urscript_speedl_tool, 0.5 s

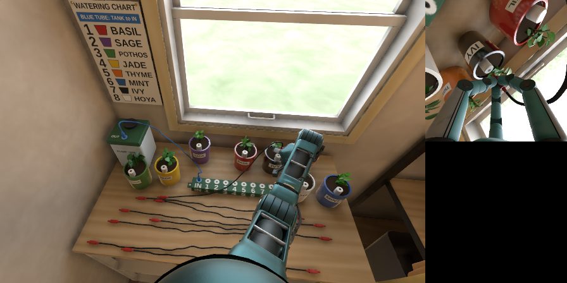R 287 668 534, -5 67 74, -17 -74 65, 4, tips 0 -7 150, 10 6 151, -10 6 151. Base. Head 6 48. Camera 838, 0 75 66, 100 0 0

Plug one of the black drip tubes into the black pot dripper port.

speedl(in_tool([0.002, -0.012, 0.010, -0.03, 0.00, -0.03]), a=5)
rq_move(235)
set_thumb([0.000, 0.000, 0.000])
set_index([0.000, 0.000, 0.000])
set_middle([0.000, 0.000, 0.000])
set_base([0.000, 0.000, 0.000])
set_head([0.00, 0.00])
